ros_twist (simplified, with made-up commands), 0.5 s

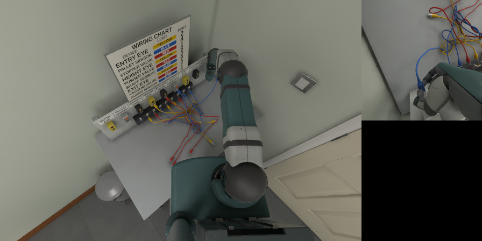R 793 -59 147, 73 -28 -62, -53 35 -77, 3, tips 17 34 106, 18 59 108, 7 45 63. Camera 5 172 941, 47 -1 -88, -2 -100 0

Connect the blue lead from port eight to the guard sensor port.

twist: {linear: {x: 0.006, y: 0.003, z: -0.004}, angular: {x: 0.01, y: 0.01, z: 0.01}}
gripper: {position: 0.000}
thumb: {thumb_x: 0.000, thumb_y: 0.000, thumb_z: 0.000}
index: {index_x: 0.000, index_y: 0.000, index_z: 0.000}
middle: {middle_x: 0.000, middle_y: 0.000, middle_z: 0.000}
